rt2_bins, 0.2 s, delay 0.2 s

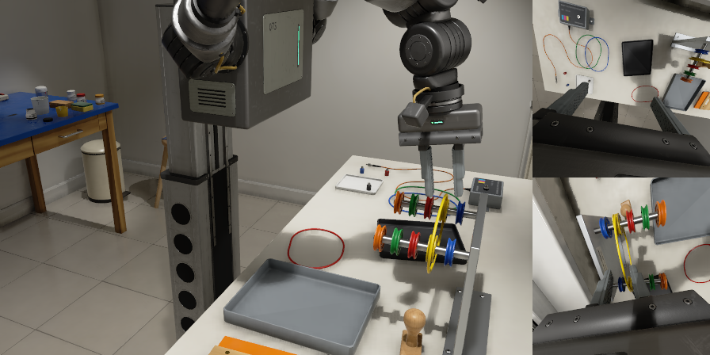R 552 -329 233, 17 0 -98, -98 -3 -17, 30. L 457 -15 365, 0 0 -100, 0 -100 0, 110. Camera 629 -1070 528, -42 83 -37, 89 45 -1

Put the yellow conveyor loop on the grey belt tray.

0 128 128 127 128 128 128 185 128 128 128 128 128 128 0
